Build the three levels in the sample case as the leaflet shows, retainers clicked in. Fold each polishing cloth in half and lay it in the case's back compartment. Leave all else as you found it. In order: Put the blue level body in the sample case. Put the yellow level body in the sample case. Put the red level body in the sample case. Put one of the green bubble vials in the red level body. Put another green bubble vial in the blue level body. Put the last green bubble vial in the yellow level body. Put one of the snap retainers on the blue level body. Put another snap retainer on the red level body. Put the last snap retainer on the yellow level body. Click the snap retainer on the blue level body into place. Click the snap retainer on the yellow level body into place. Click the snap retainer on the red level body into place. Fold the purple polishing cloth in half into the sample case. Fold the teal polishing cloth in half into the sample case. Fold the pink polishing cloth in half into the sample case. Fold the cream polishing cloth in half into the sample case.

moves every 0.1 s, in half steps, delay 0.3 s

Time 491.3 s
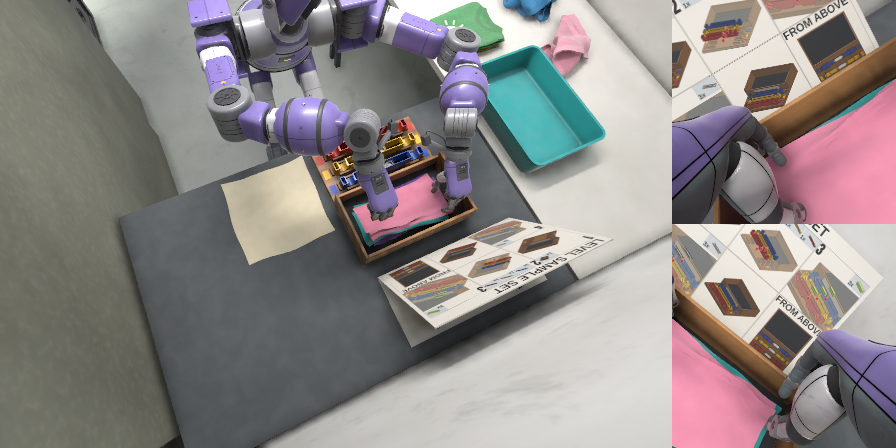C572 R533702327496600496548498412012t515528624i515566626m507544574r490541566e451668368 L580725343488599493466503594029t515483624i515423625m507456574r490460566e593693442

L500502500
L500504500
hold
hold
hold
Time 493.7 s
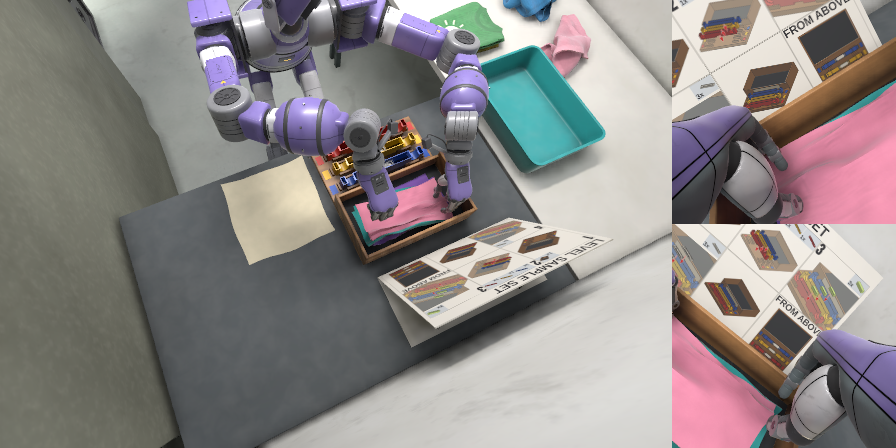C572 R533702327496600496548498412012t515528624i515566626m507544574r490541566e451668368 L581726341488599493466503594022t515478625i515427626m507456574r490460566e592694440

hold
Lt500499500
Lt500496500i500505500
L502500496t500495500
L502500494
L502500494i500505499
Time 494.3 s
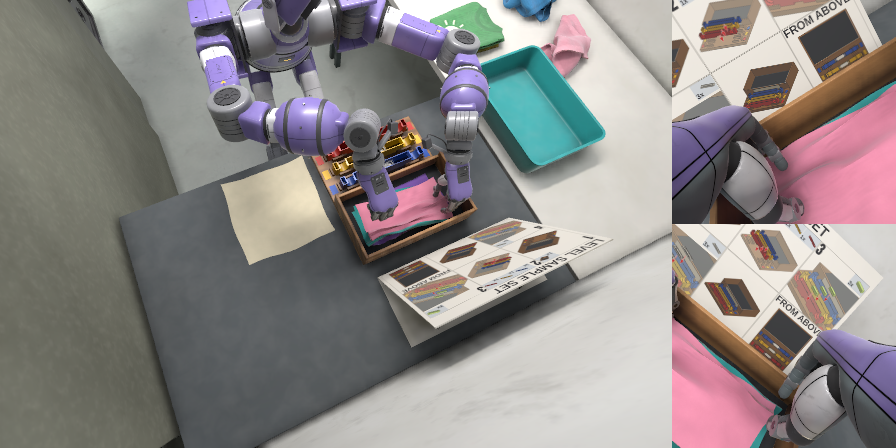C572 R533702327496600496548498412012t515528624i515566626m507544574r490541566e451668368 L581726341488599493466503594020t515478624i515429626m507456574r490460566e592694440

L502500494t501486497i502515496m500500498r500500498
Lt502476492i504524491m500500497r500500497
Lt502476492i504522491m500500497
Lt499509502i498487503m499500502r500500501
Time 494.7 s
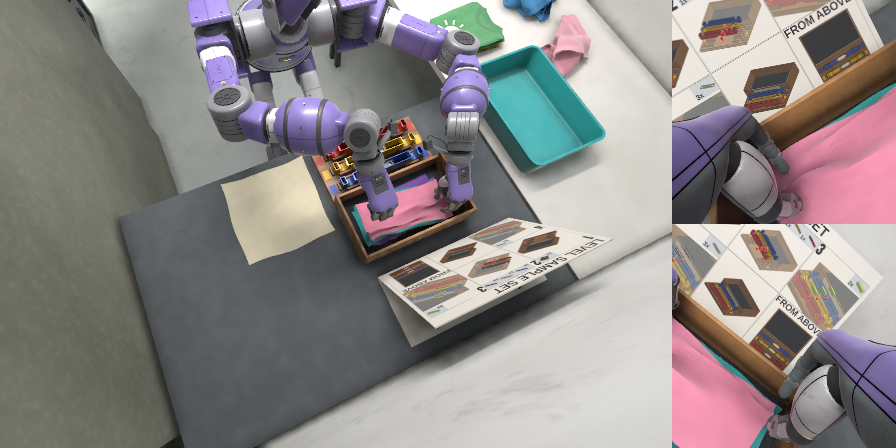C572 R533702327496600496548498412012t515528624i515566626m507544574r490541566e451668368 L581726340488599493465503594013t515474624i515435625m507456574r490460566e592694440

Lt499512503i498483504m499500502
Lt499514504i497481505
Lt500506502i499493502m500500501r500500501
Lt500501500i500501500
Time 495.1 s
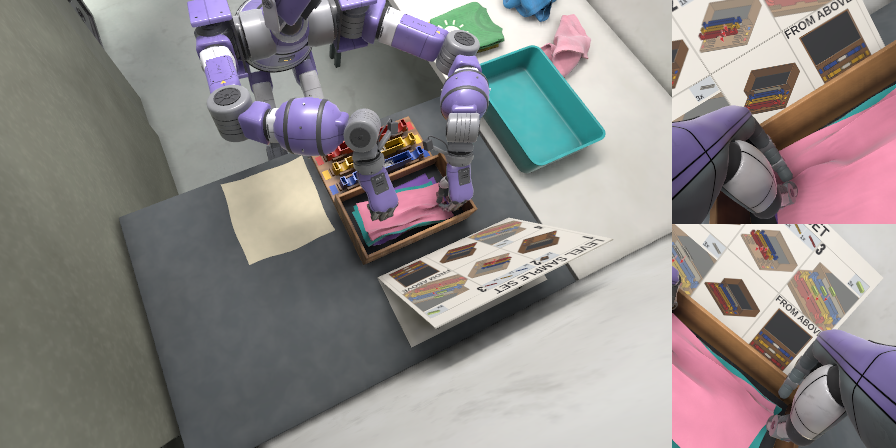C572 R533702327496600496548498412012t515528624i515566626m507544574r490541566e451668368 L581726340488599493466503594005t515467623i516439624m506456573r490460565e592694439

hold
hold
Lt500499500
hold
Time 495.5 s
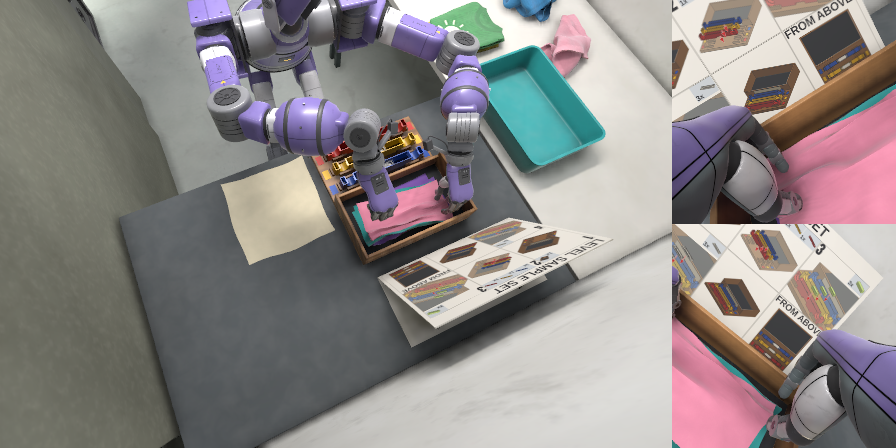C572 R533702327496600496548498412012t515528624i515566626m507544574r490541566e451668368 L581725340488599493466503594013t515473624i515433626m506457574r490460566e592694439

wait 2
L500492500
L499480502t501499500
L497466503
L492458508t500499500
L486454513503502499500t499500500
L479452519503504497500
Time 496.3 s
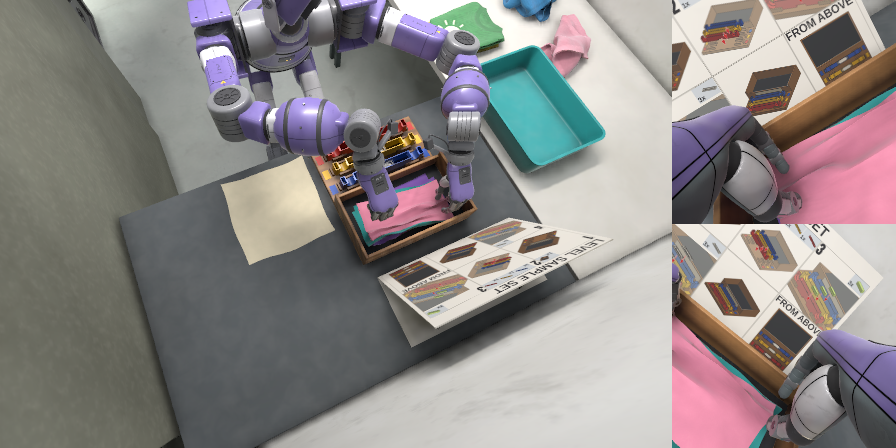C572 R533702327496600496548498412012t515528624i515566626m507544574r490541566e451668368 L581724340488599493465503594012t515472625i515433626m506457574r490460566e592693439

L474454526504506495500
L473454528504506495500
L476460527504506495500
L478464521504506495500
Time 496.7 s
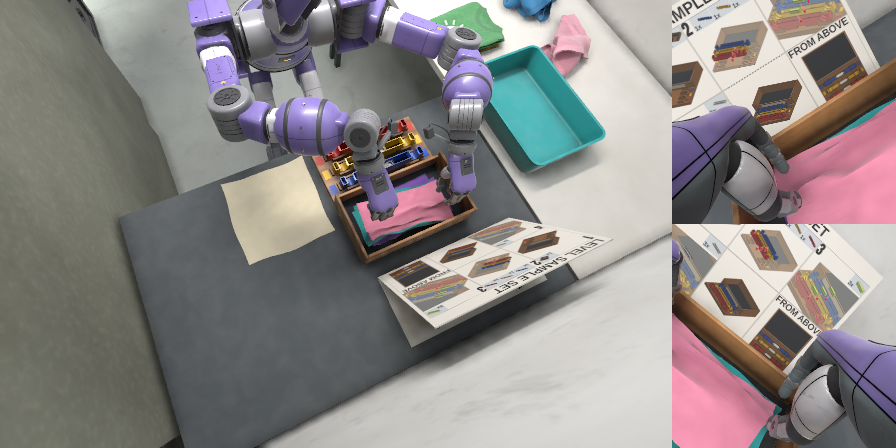C572 R533702327496600496548498412012t515528624i515566626m507544574r490541566e451668368 L578713343489599494467502594012t515472625i515433626m506457574r490460566e592689439

L484474517
L486480512503502499500
L493490506
hold
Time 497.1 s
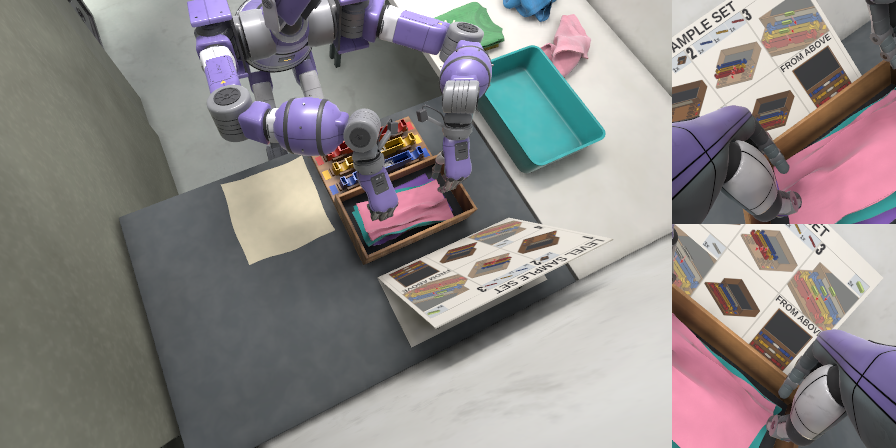C572 R533702327496600496548498412012t515528624i515566626m507544574r490541566e451668368 L573705349493600497471501596012t515472625i515433626m506457574r490460566e592686440

L500500500
hold
R497500501t500497500i500502500 L497500501t501503500i500498500
R482500501t500491500i500508500 L483500499t501508500i500493500e499492502
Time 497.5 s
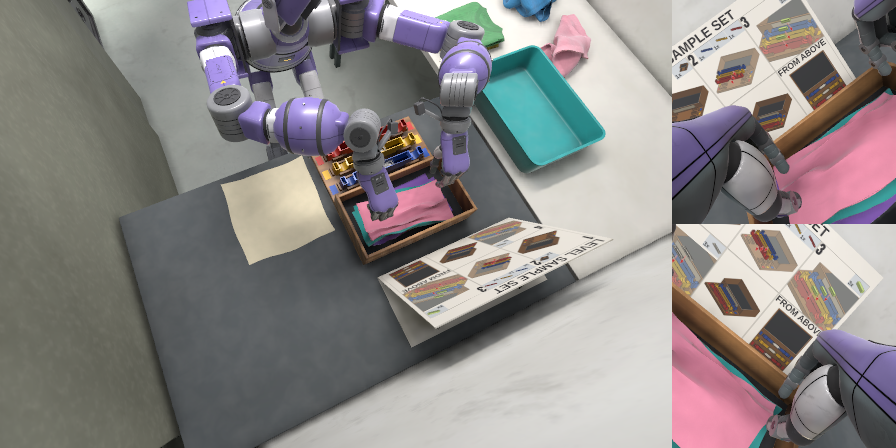C572 R533702327496600496548498412012t515528624i515566626m507544574r490541566e451668368 L572703350493600498472500596012t515472625i515433626m506457574r490460566e592685440

R461500500t500486500i500513500 L465500500501500498500t500514500i499487500
R435502500501498498500t500485500i500515500 L439500500t500515500i500485500
R418504499503498499500 L424502500501500498500
R402502499503498499500 L411500499
R393502502503498499500 L400498499501500498500
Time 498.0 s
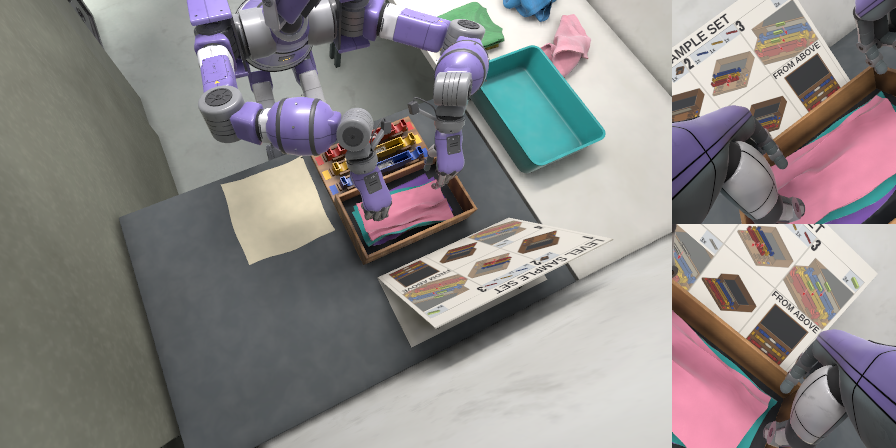C572 R526703327497600496548498412030t515516624i515578626m507544574r490541566e442668366 L565703350494600498472500596030t515484625i515422626m506456574r490460566e591684438

R387502504503498499500e388508502 L393500500e471484451
R388502502504498500500e391506510 L395500501501500498500e467480449
R388502502e394512518 L397500501501500498500e460482446
R385502503503498499500e394516524 L393500500501502498500e452482440
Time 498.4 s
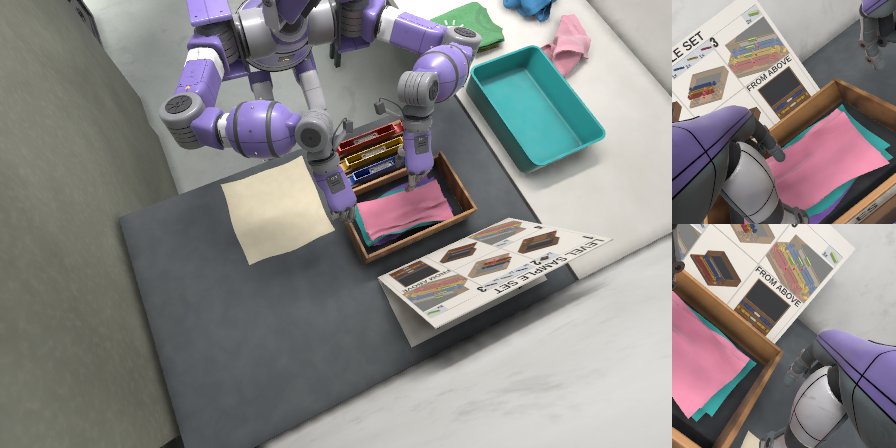C572 R504703327498600497549498413038t515511624i515583626m507544574r490541566e420670364 L545704350495600498471500596038t515489625i515417626m506456574r490460566e586682429

R387508504503498499500e398520530 L395506501e449488441
R389510505e401522538 L396510503502500496500e443488441
R388514506502496501500e405524544 L395512505e439486443
R389518511 L395514505502500496500
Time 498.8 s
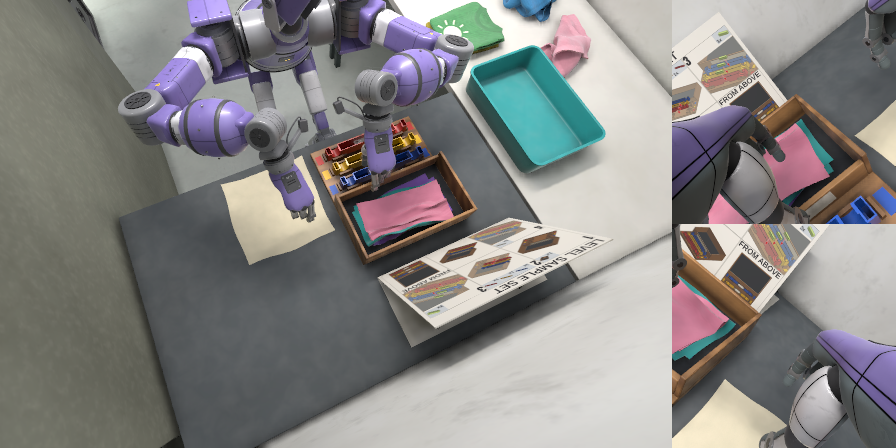C572 R484704328499600498550499414038t515511624i515583626m507544574r490541566e403672367 L526704350496600499472500596038t515489625i515417626m506456574r490460566e580679421

R387518510503496499500 L397518506
R394522509 L404526506503500499500
R405542507504498500500 L417546506503500499500
R427558508502498501500 L439562504e455518472
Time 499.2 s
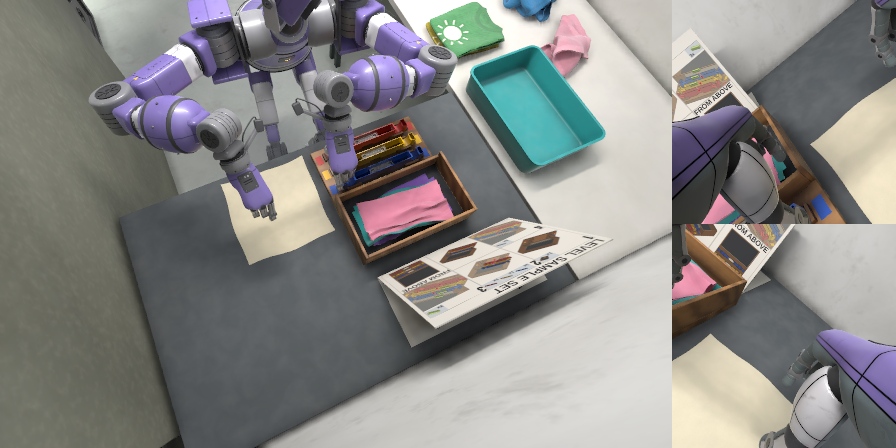C572 R458707330500600499552499415038t515511624i515583626m507544574r490541566e379679380 L503707351499600500472500596038t515489625i515417626m506456574r490460566e563676406

R452566505 L466568503
R479560504 L486558503
R493548501 L496544500
R497530501 L498528499
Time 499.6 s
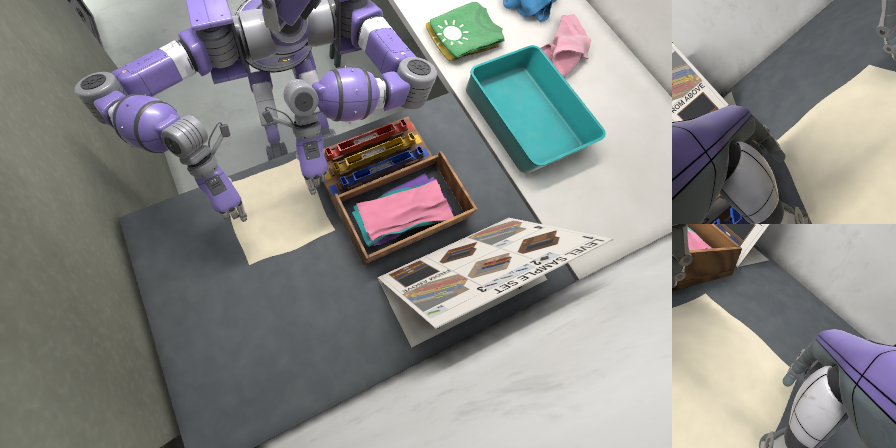C572 R443716332500600500553500415038t515511624i515583626m507544574r490541566e368685389 L490716352500600501471499596038t515489625i515417626m506456574r490460566e554679400

R497514501 L499512502
L499504502
hold
hold
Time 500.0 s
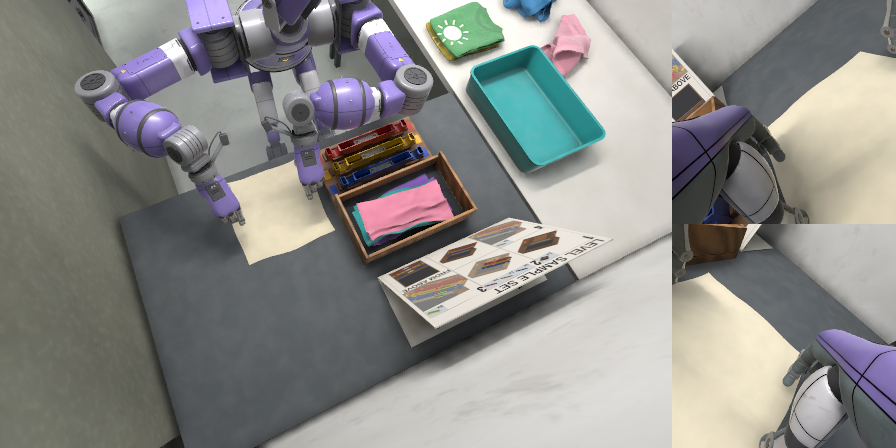C572 R441725332499600500553500416038t515511624i515583626m507544574r490541566e365688392 L488725353499600501472499596038t515489625i515417626m506456574r490460566e554684399

R502500501 L501504498
R503502499 L501508498
R503502499 L501514498
R502502501 L500518500
R502502501 L500520500
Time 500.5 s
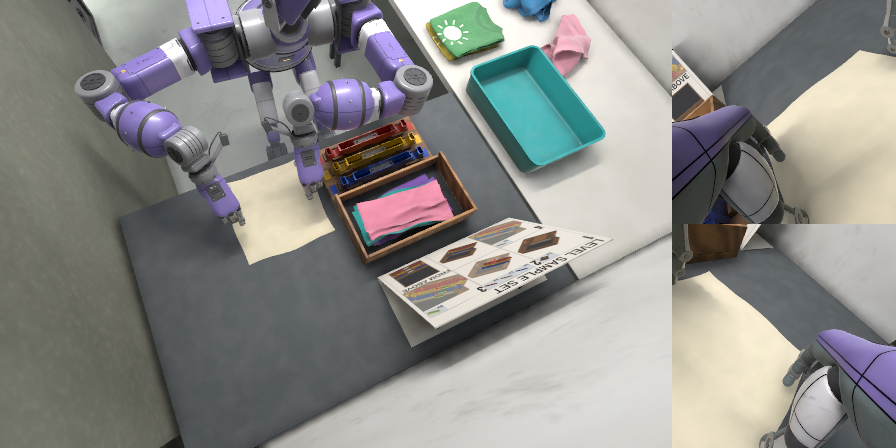C572 R441725332499600500553500415038t515511624i515583626m507544574r490541566e365688392 L488725352499600501472499596038t515489625i515417626m506456574r490460566e554684399

R502502501 L500520500
L500520500
R502502501 L502516501
L502510501
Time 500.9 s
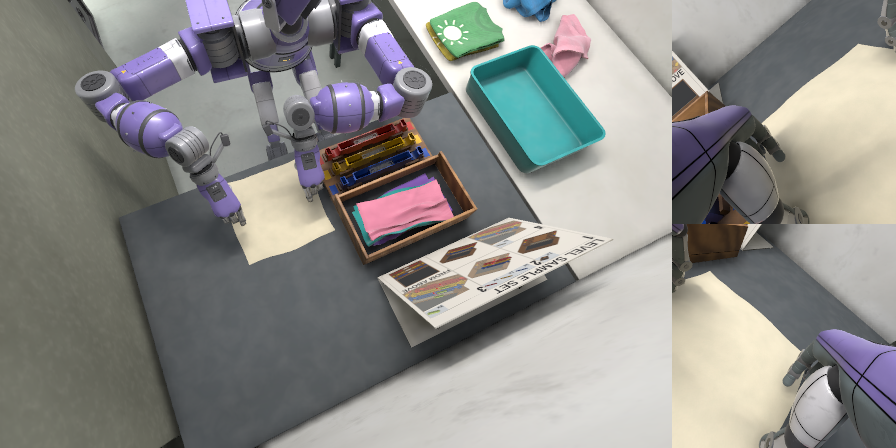C572 R442725332499600500553500415038t515511624i515583626m507544574r490541566e366688392 L488729352499600501472499596038t515489625i515417626m506456574r490460566e554687399

L500506500
R500502500
L500504500
hold
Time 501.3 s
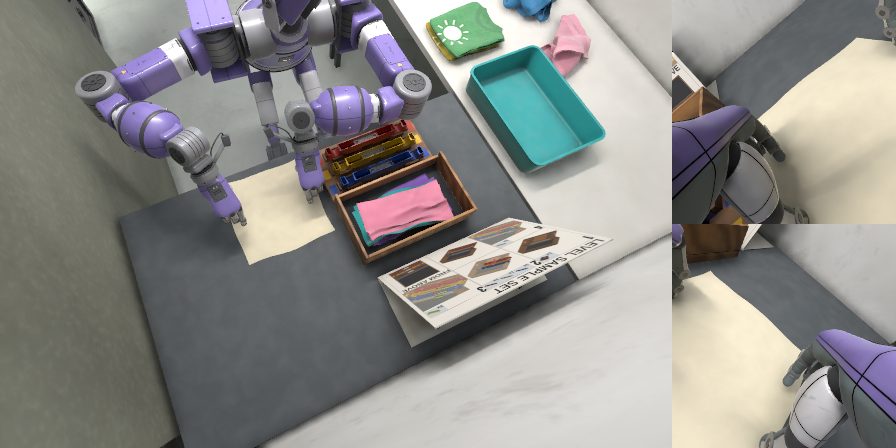C572 R442726332499600500553500415038t515511624i515583626m507544574r490541566e366688392 L489732352499600501472499596038t515489625i515417626m506456574r490460566e554688399

hold
Lt500494500i500505500
hold
Lt500494500
Lt500496500
Lt500496500
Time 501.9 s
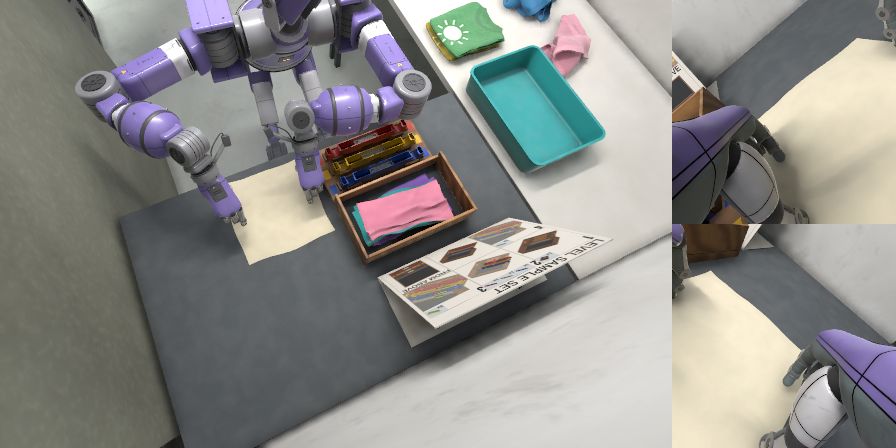C572 R442726332499600500553500415038t515511624i515583626m507544574r490541566e366688392 L489732352499600500472500596036t515488625i515417626m506456574r490460566e554688399

Li500501500
Lt500496500i500500499
hold
Lt500495500
Li500500501
hold
Lt500495499
R501500498 Lt500495499
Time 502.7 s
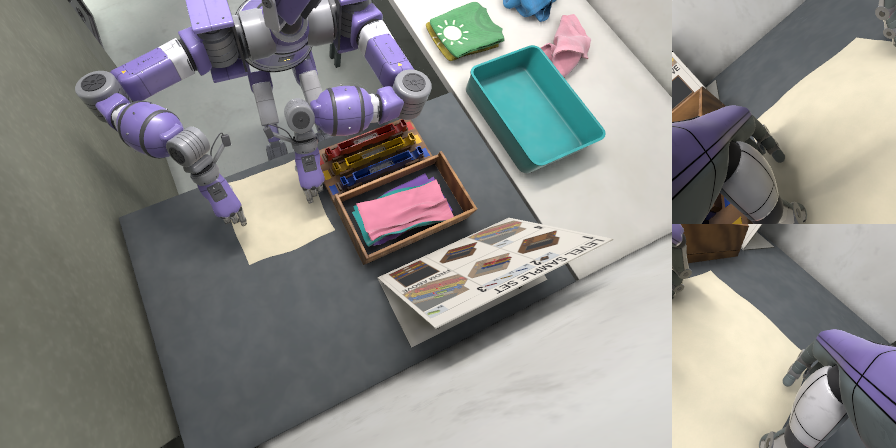C572 R442726332499600500553500415038t515511624i515583626m507544574r490541566e366688392 L488732352499600501472499596031t515483625i515418625m506456574r490460566e554688399

Lt500495500
Lt500497500
Lt500497500
Lt500496500
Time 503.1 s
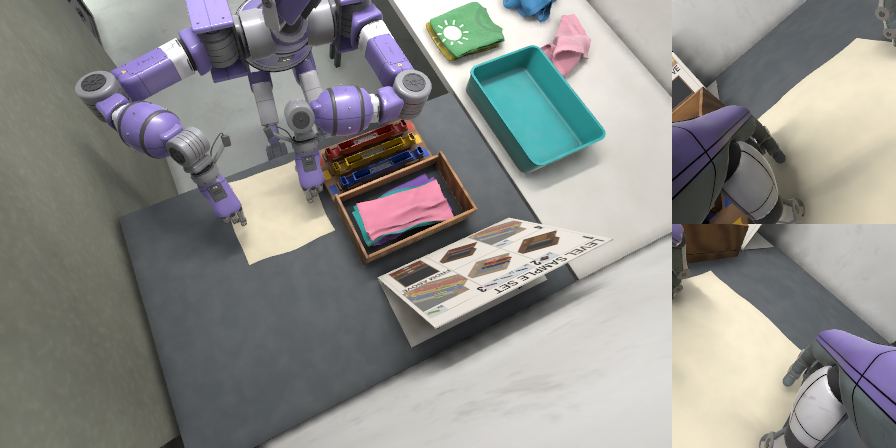C572 R442726332499600500553500415038t515511624i515583626m507544574r490541566e366688392 L488732352499600500472499596026t515479624i515419626m506456574r490460566e554688399

hold
Lt500496500
Lt500495500
hold
Lt500495500
Lt500494499
Lt500493499
Lt500493498i500504499
Lt501486495i501514498m500500497r500500498
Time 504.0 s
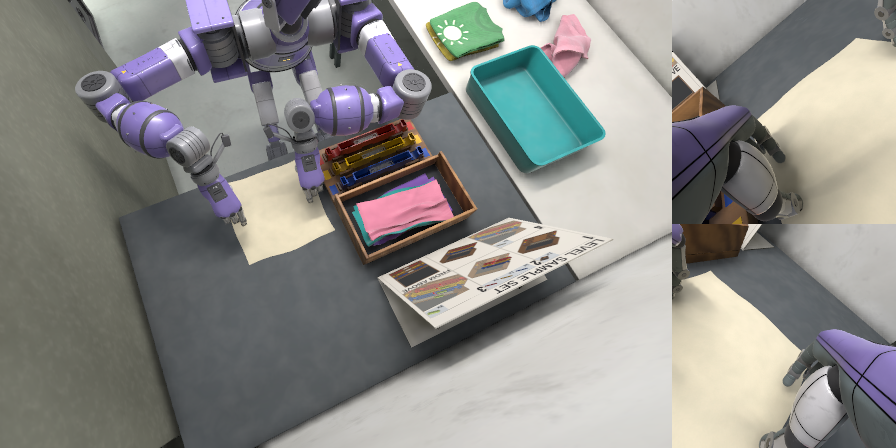C572 R442726332499600500553500415038t515511624i515583626m507544574r490541566e366688392 L488731353499600501472499596022t515474625i515418626m506456574r490460566e554688399

Lt502478492i502524496r500500497
Lt503479492i503525495m500500497
Lt502484494i502519495m500500497r500500497
Lt501489497i501512497m500500497r500500497
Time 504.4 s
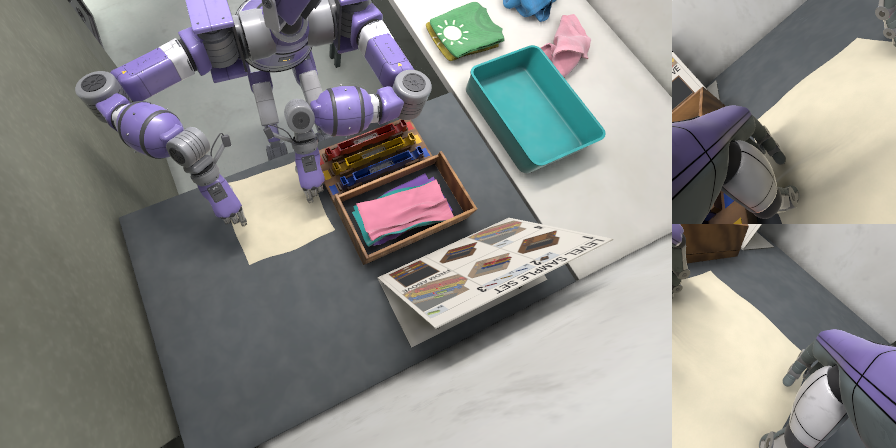C572 R442726332499600500553500415038t515511624i515583626m507544574r490541566e366688392 L489732352499600500472499596002t516459621i516428624m506456572r490460564e554688399

Li501512496m500500497
Lt501488496i501514496m500500497r500500497
Lt501487495i502516495m500500497
Li502517494m500500497r500499497
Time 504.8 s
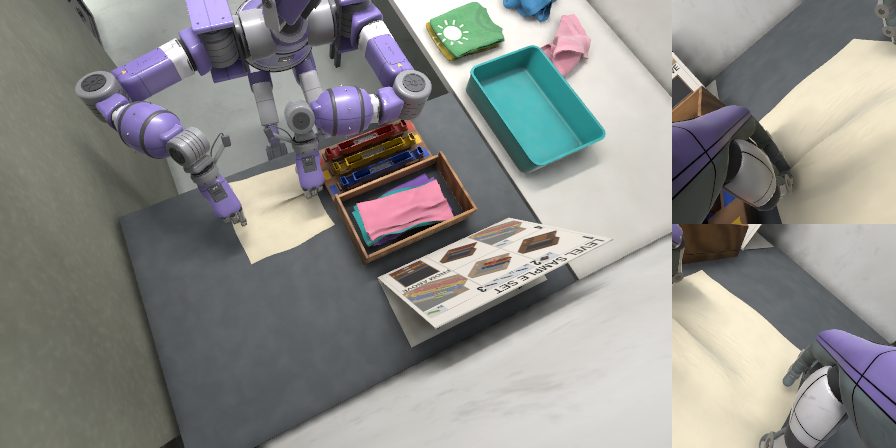C572 R442726332499600500553500415038t515511624i515583626m507544574r490541566e366688392 L488732352499600501472499596000t516451619i516437623m506456569r490460561e554688399

Lt502486494i503518493m500500497
Li503519493r500499498
Lm500499498r500499498
hold
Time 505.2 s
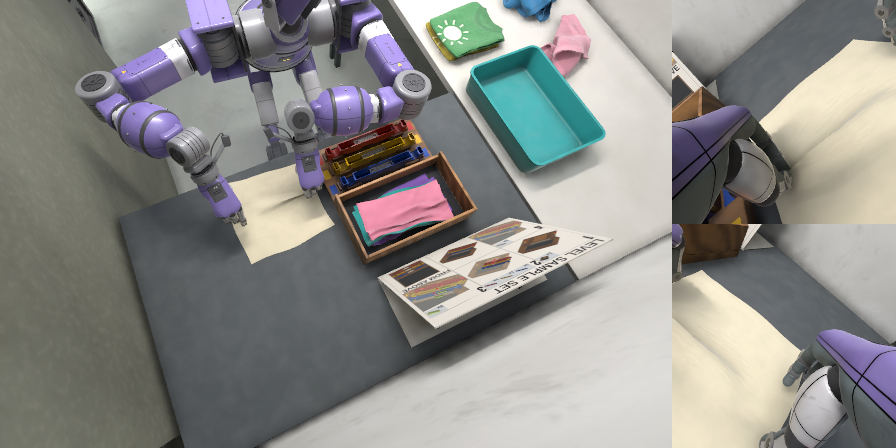C572 R442726332499600500553500415038t515511624i515583626m507544574r490541566e366688392 L488732352499600501472499596000t516449620i516436624m506456565r490459558e554688399

Lt502486494m500499499r500499499
hold
Lt502486493i503520493
Lt502486493
Li503521492
L501500498
L501496498
L500492500t502485493
L500488500
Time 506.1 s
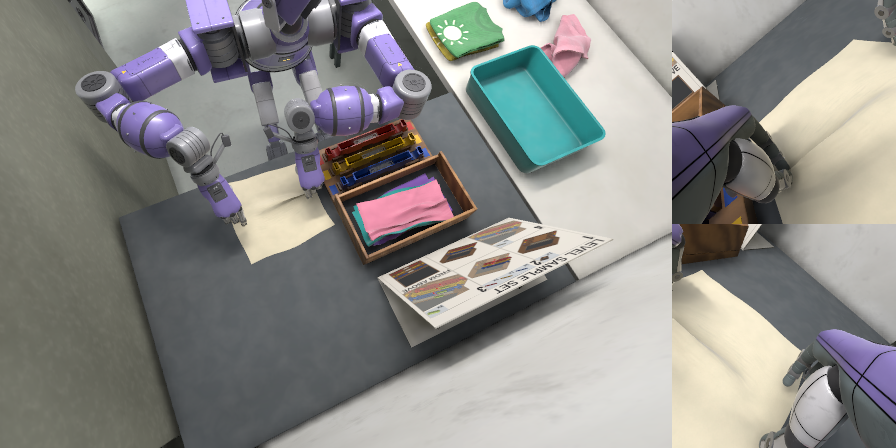C572 R442726332499600500553500415038t515511624i515583626m507544574r490541566e366688392 L488732352499600501472499596000t516449621i516435625m506455563r490457556e554688399

L500486500
L500486500
L500490500
hold
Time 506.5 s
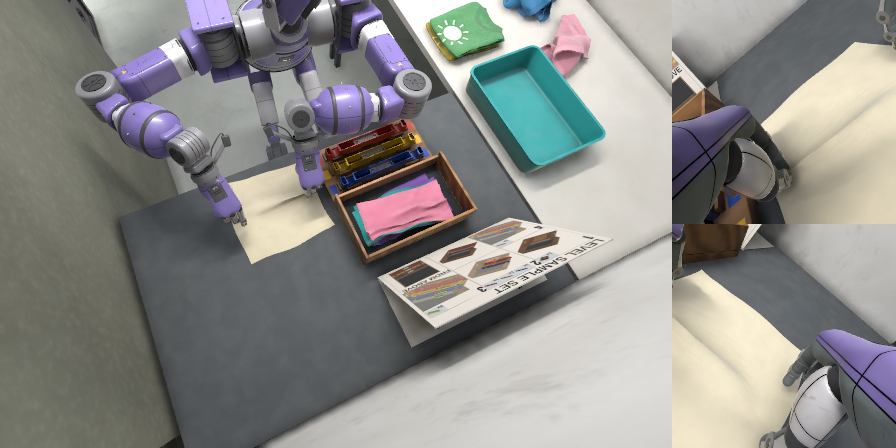C572 R442726332499600500553500415038t515511624i515583626m507544574r490541566e366688392 L489730352499600501472499596000t516448621i515435625m506455563r490457556e554688399

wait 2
R500504500
R500506500
R500512500
R503516499
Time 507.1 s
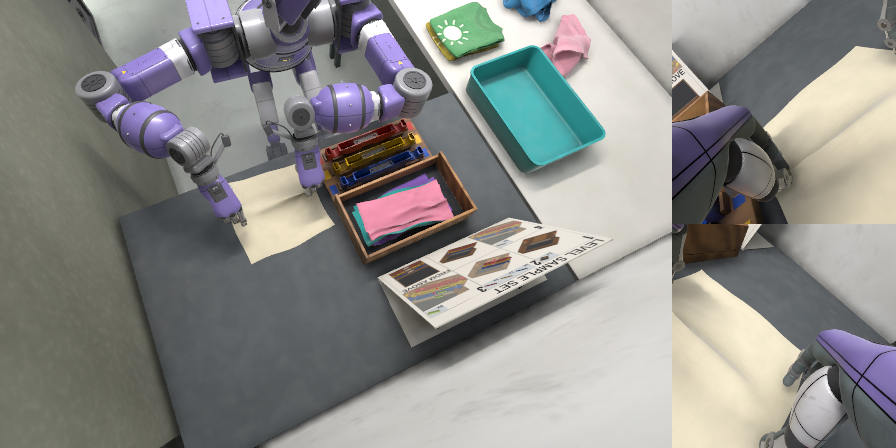C572 R442726332499600500553500415038t515511624i515583626m507544574r490541566e366688392 L489728352499600501472499596000t516448621i515435625m506455563r490457556e554687399

R503518499
R503518499
R501516498
R500514500
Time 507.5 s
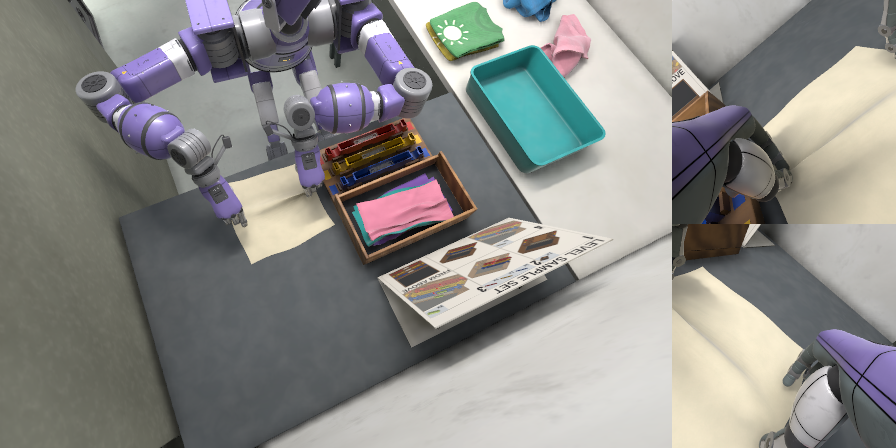C572 R442728332499600500553500415038t515511624i515583626m507544574r490541566e366689392 L489728352499600501472499596000t516448621i515435625m506455563r490457556e554687399

R500508500
R500504500
hold
R500502500
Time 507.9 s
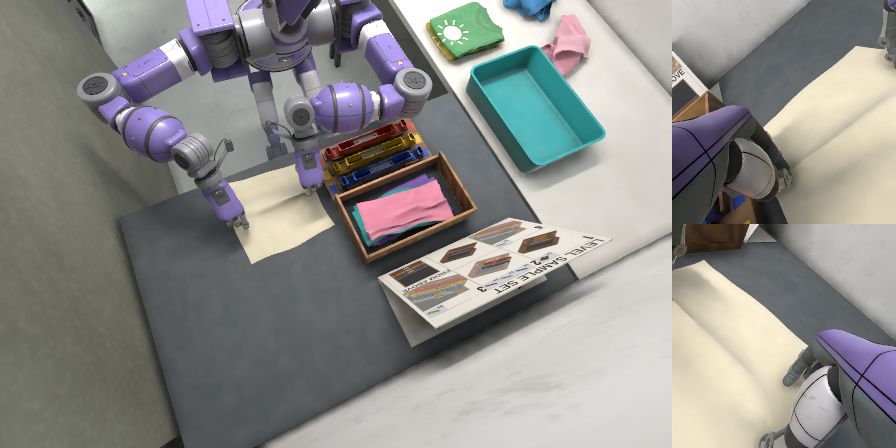C572 R442732332499600500553500415038t515511624i515583626m507544574r490541566e366689392 L489728352499600501472499596000t516448621i515435625m506455563r490457556e554687399

hold
hold
Rt500507500i500495500
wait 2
Ri500495500
Rt500504500i500495500
Ri500495500
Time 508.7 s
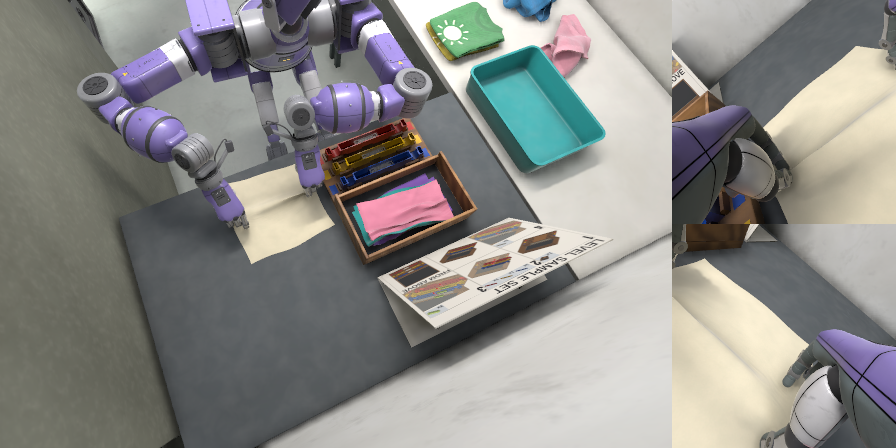C572 R442732332499600500553500415034t515513624i515580626m507544574r490541566e366690392 L489728352499600501472499596000t516448621i515435625m506455563r490457556e554687399

Rt500504500i500494500
Rt500505500i500494500
Ri500494500
Rt500505500i500493500
Rt500505500i500492500
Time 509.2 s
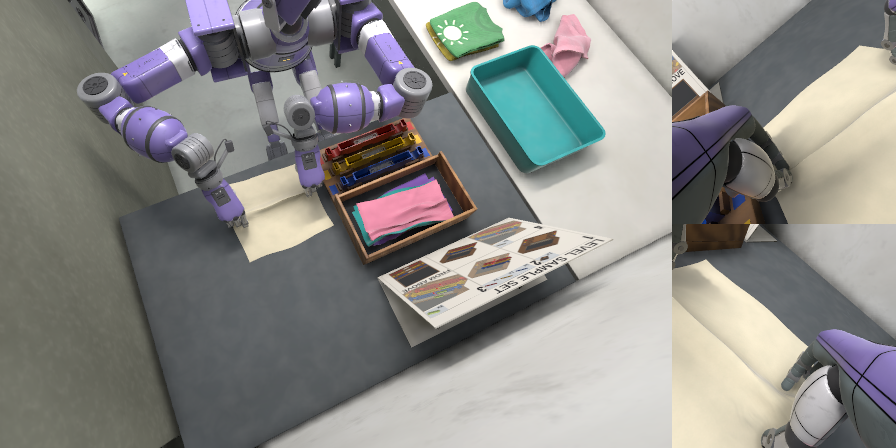C572 R442732332499600500553500415029t514515625i515576626m507544574r490541566e366690392 L489728352499600501472499596000t516448621i515435625m506455563r490457556e554687399

Rt500506500i500492500
Rt501506500i501491499
Rt501506500i501490499
Rt500506499i501490499
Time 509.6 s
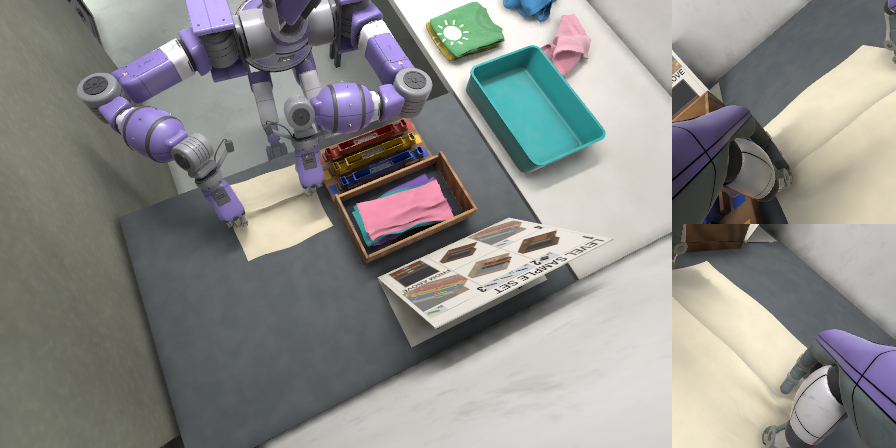C572 R442732332500600500553500415025t514518625i515572626m507544574r490541566e366690392 L489728352499600501472499596000t516448621i515435625m506455563r490457556e554687399

Rt500507500
Ri500494500
Rt501502500i501494500
Ri501494500
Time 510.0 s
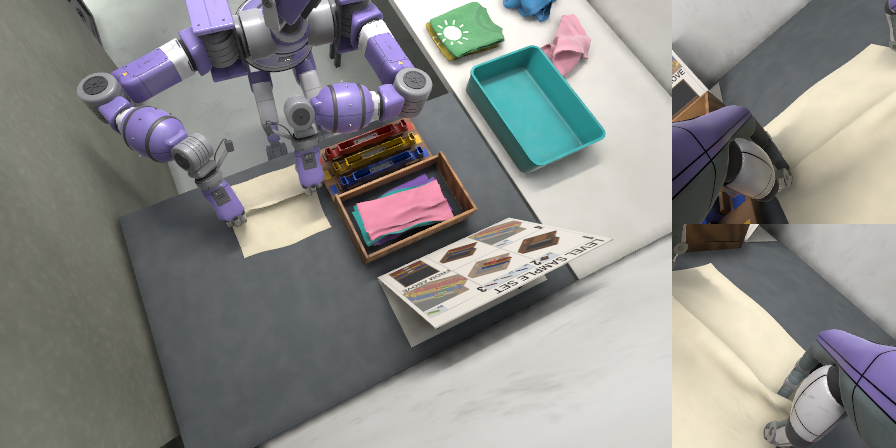C572 R442732332499600500553500415016t515522625i515561626m507544574r490541566e366690392 L489728352499600501472499596000t516448621i515435625m506455563r490457556e554687399

Ri501494500
Ri501494499
Rt500502499i501494498
Rt501511498i501494498
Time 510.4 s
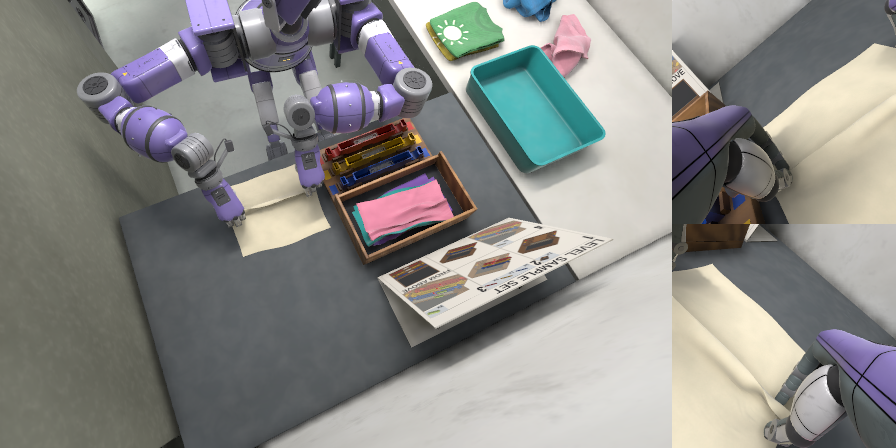C572 R442732332499600500553501415012t515522625i516555626m507544574r490541566e366689392 L489728352499600501472499596000t516448621i515435625m506455563r490457556e554687399

Rt501521495i502487494m500500498r500500498
Rt503530491i504480490m500500497r500500497
Rt502525491i504480489m500500497
Ri504481490m500500497r500500497
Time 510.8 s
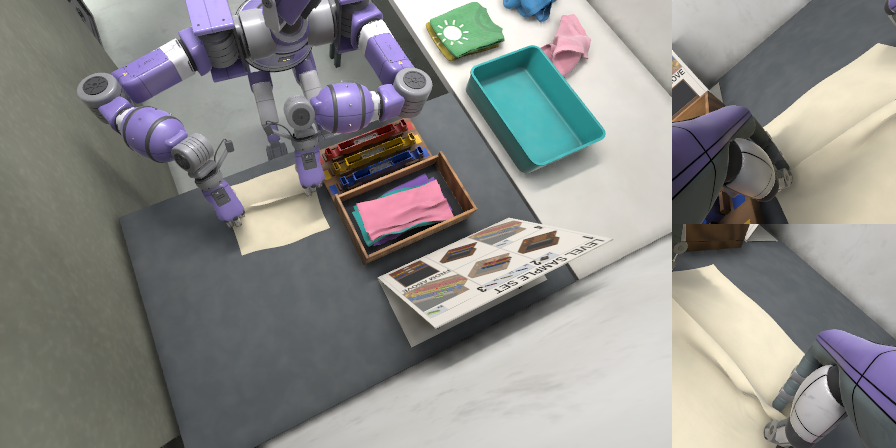C572 R442732332499600500553501415006t515524625i517547624m507544574r490541566e366690392 L489728352499600501472499596000t516448621i515435625m506455563r490457556e554687399

Rt502524492m500500497r500500497
Ri504480489m500500497
Rt502525491i504479488m500500497r500501497
Rt503527490i505477487m500500497
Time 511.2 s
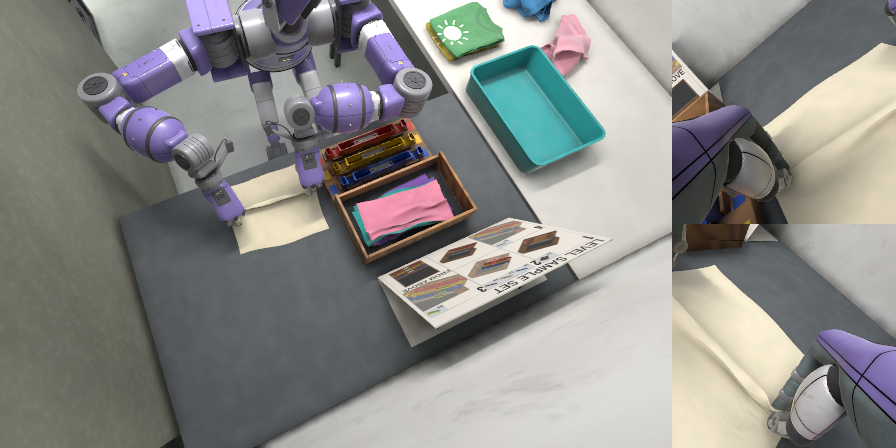C572 R442732332499600500553501415000t515531624i518545624m507544569r490541561e366690392 L489728352499600501472499596000t516448621i515435625m506455563r490457556e554687399

Rm500500497r500501497
Rm500500497
Rm500500497r500501498
Rm500501498
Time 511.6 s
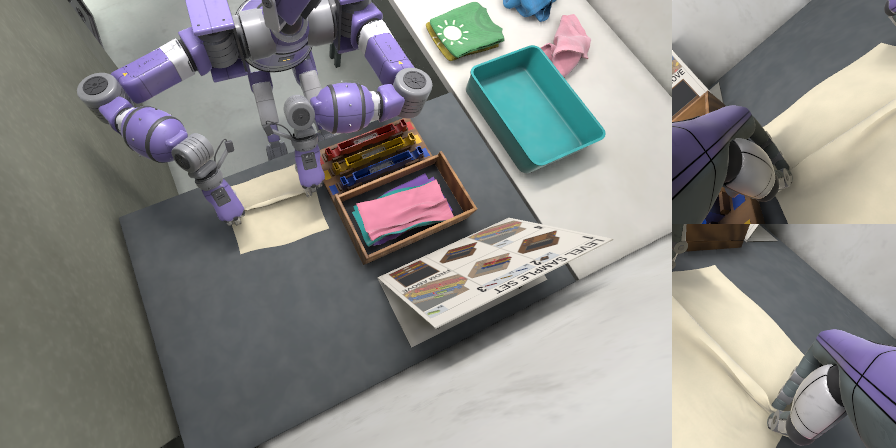C572 R442732332499600500553500415000t515531624i518545624m507544566r490542558e366690392 L489728352499600501472499596000t516448621i515435625m506455563r490457556e554687399

Rr500501499
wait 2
R500494500 L500496500
R500488500 L500492500
R501482498t503527490 L500490500
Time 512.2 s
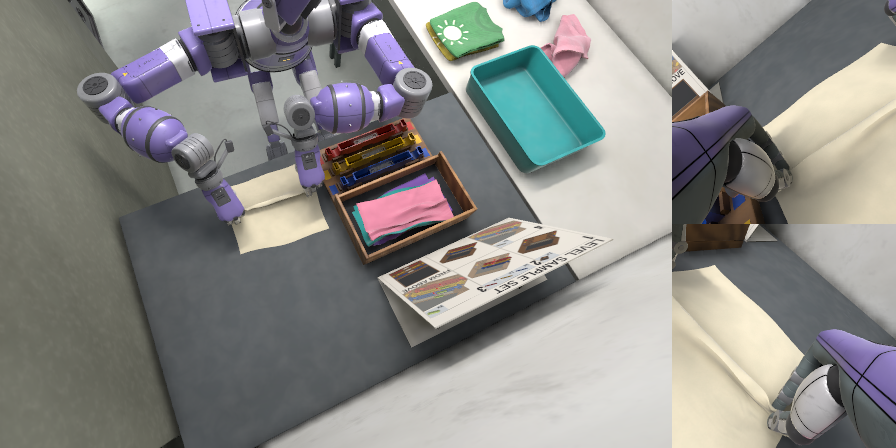C572 R442732332499600500553500415000t515531624i518545624m507545563r490543556e366690392 L489728352499600501472499596000t516448621i515435625m506455563r490457556e554687399

R500482500 L500490500e500488500
R500482500e497490501 L500490500
R500482500 L500490500
R500480500 L500490500
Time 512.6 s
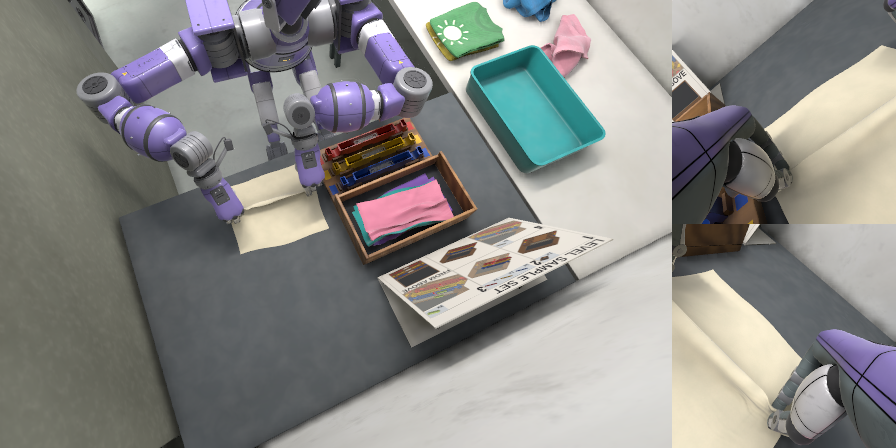C572 R442729332500600500553500415000t515531624i518545624m507545563r490543556e366689392 L489727352499600501472499596000t516448621i515435625m506455563r490457556e554685399

R500484500 L500492500
R500488500
hold
hold
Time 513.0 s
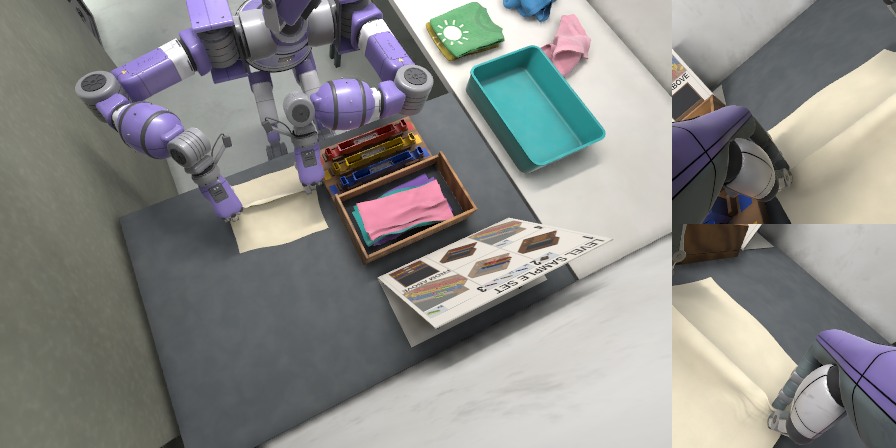C572 R442725332500600500553500415000t515531624i518545624m507545563r490543556e366687392 L489725352499600501472499596000t516448621i515435625m506455563r490457556e554684399

hold
R500492500 L500492500
R500484500500504500500 L500482500499502502500
R501472498500506500500 L500472500498504504500
R501464498500508500500 L499466502498504504500
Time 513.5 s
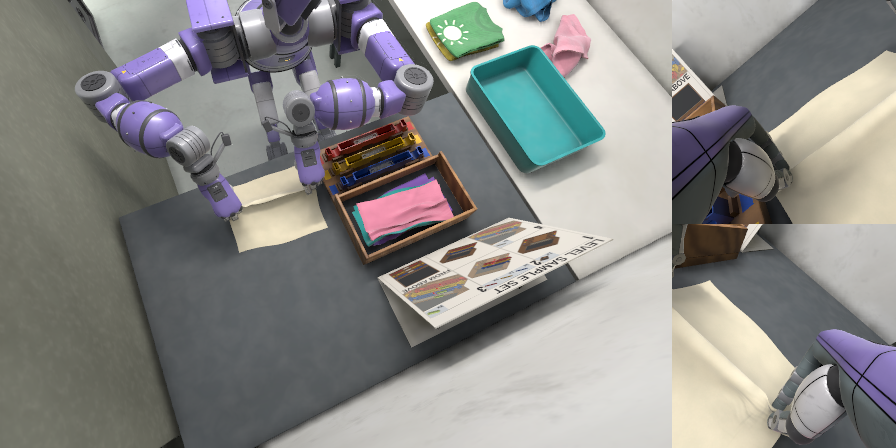C572 R442724332499600500553500415000t515531624i518545624m507545563r490543556e366687391 L489724352499600501472499596000t516448621i515435625m506455563r490457556e554684399

R501456498500510500500 L499458502498504506500
R499452497500512500500 L499454502499504506500
R501450498500510500500 L501452503499504506500
R501450498500508500500t503527490 L500452500498502504500
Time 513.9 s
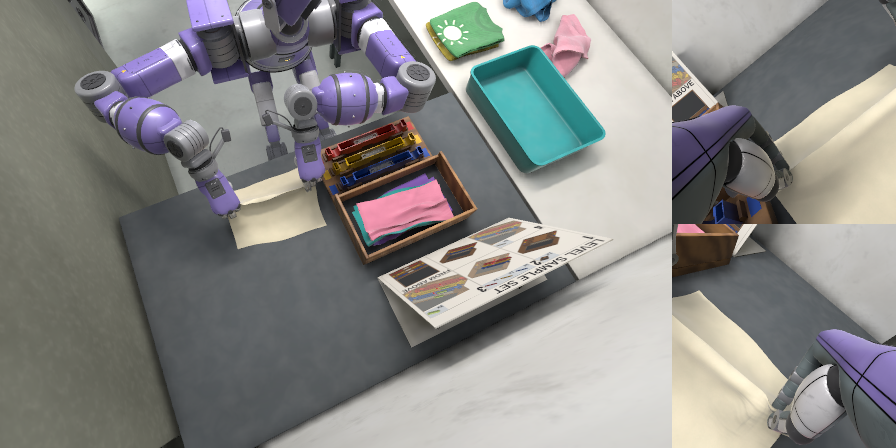C572 R442717331500600500549500413000t515531624i518545624m507545563r490543556e367685390 L488717353497600500474499597000t516448621i515435625m506455563r490457556e555681400

R502452496 L500454500e500474504
R502452496500500500500e510480491 L499452502499500502500e496466505
R502454496e509476495 L499454502499498502500
R502450496500498500500 L499450502
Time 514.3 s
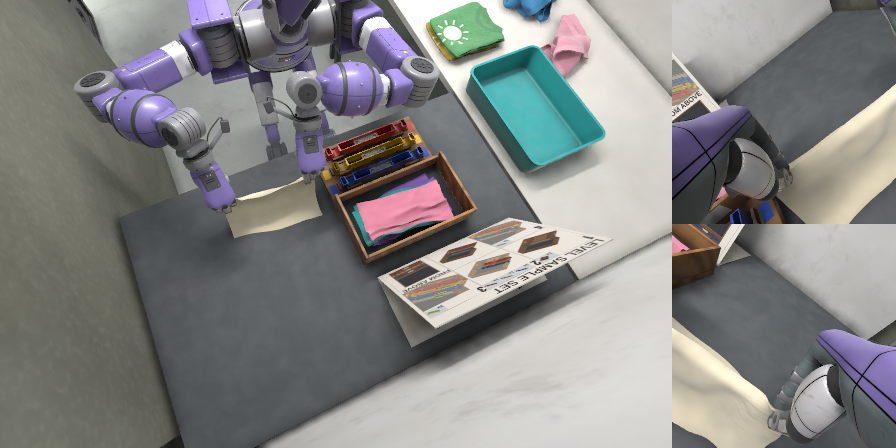C572 R443708331500600500544500410000t515531624i518546624m507545563r490543556e369683389 L488708353494600499476499597000t516448621i515435625m506455563r490457556e556678401

R504454495500496500500 L500454500500496500500
R504452495 L501452498
R504452495 L502452501
R505454498500498500500 L504452502498498499500
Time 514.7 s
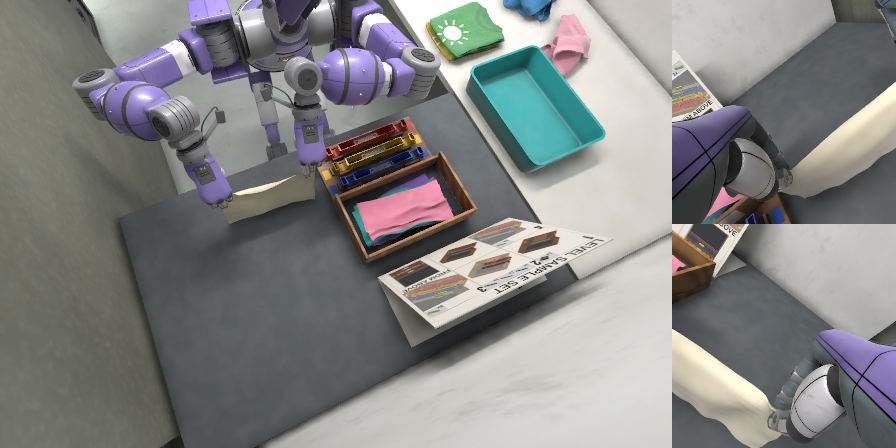C572 R443697330500600500545500411000t515532624i518546624m507545563r490543556e372678386 L488698353493600498474500597000t516448621i515435625m506455563r490457556e554671402

R508458497500496500500 L504458500
R506462496 L504462500500498500500
R505472498 L504472500
R503480499e511502490 L502480501500498500500
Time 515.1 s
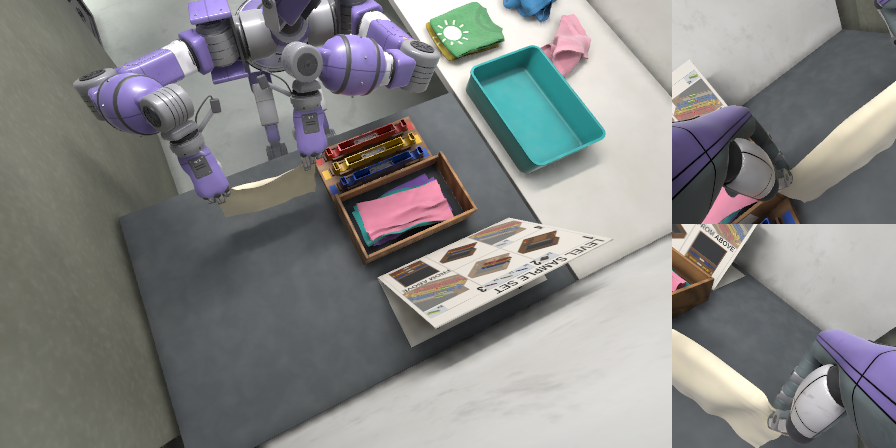C572 R444688329500600500547500412000t515532624i518546624m507545563r490543556e375675384 L489688353493600498473500596000t516448621i515435625m506455563r490457556e552666403

R503488499e508504492 L500490500
L500496500
hold
hold
